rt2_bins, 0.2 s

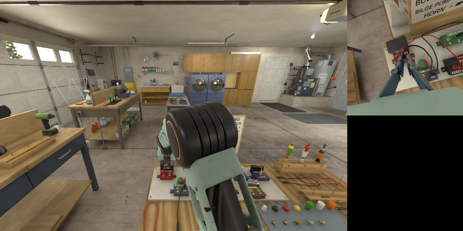R 622 166 154, 50 -3 -86, -5 -100 0, 10. Base. Camera 13 136 682, 94 1 -34, 1 -100 0

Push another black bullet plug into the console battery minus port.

0 141 128 113 126 111 134 255 128 128 128
